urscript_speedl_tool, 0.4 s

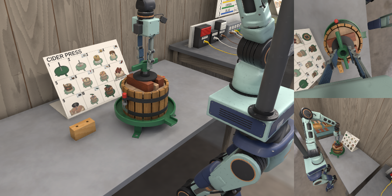R -4 390 994, 0 100 0, 70 0 -71, 39. Base. Camera 671, 0 49 87, 100 -1 0

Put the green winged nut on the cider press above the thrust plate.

speedl(in_tool([0.000, 0.000, 0.002, 0.00, 0.00, -0.01]), a=5)
rq_move(158)
set_base([0.000, 0.000, 0.000])
